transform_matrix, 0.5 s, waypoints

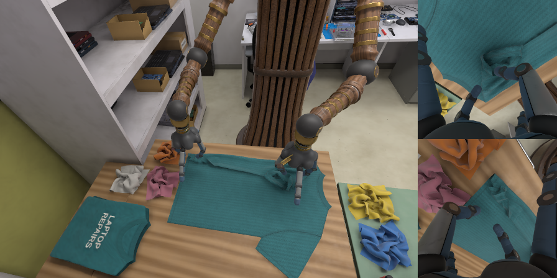R 694 -385 904, 0 0 -100, -8 100 0, 49, tips 0 -35 179, 144 0 159, 0 34 179, -146 0 157. L 692 86 885, 2 0 -100, 8 -100 0, 50, tips 0 35 179, 146 0 158, 0 -34 179, -144 0 160. Base. Camera 1244 -49 1699, -62 -26 -74, -26 96 -11
right matrix: -0.997 -0.077 -0.002 0.694 -0.077 0.997 -0.001 -0.385 0.002 -0.001 -1.000 0.904; gripper: 0.049; thumb: 0.000 -0.035 0.179; index: 0.144 0.000 0.159; middle: 0.000 0.034 0.179; ring: -0.146 0.000 0.157
left matrix: 0.997 0.079 0.020 0.692 0.079 -0.997 0.002 0.086 0.020 0.000 -1.000 0.885; gripper: 0.050; thumb: 0.000 0.035 0.179; index: 0.146 0.000 0.158; middle: 0.000 -0.034 0.179; ring: -0.144 0.000 0.160
base: 0.000 0.000 0.000

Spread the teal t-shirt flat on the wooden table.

right index: 0.147 0.000 0.157; ring: -0.145 0.000 0.158
left matrix: 0.997 0.080 0.001 0.682 0.080 -0.997 0.001 0.085 0.002 -0.001 -1.000 0.879; index: 0.146 0.000 0.157; ring: -0.147 0.000 0.157
